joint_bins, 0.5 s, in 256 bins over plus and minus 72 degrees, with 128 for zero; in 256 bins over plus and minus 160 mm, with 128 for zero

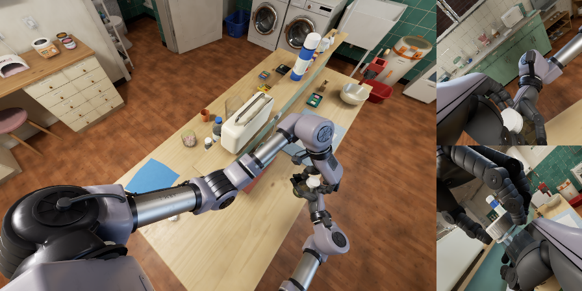R joints 19 -6 59 -93 54 160, 576 30 291, -7 98 -16, 99 8 7, 0, tips 16 37 121, 21 54 123, 5 44 119, -11 49 120, -31 63 108. L joints 44 -10 68 -151 101 113, 575 -20 354, 0 0 -100, -13 99 0, 48, tips 15 -15 124, 23 -78 125, 5 -78 125, -13 -77 122, -34 -78 110. Torso joints 763. Base. Camera 204 51 921, 34 39 -86, 75 -66 0

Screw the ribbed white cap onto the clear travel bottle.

118 122 140 125 105 129 0 128 128 128 128 128 128 128 128 128 128 128 128 128 128 128 118 125 147 114 121 156 123 128 127 128 128 128 128 128 128 128 128 128 128 128 128 128 128 128 128 128
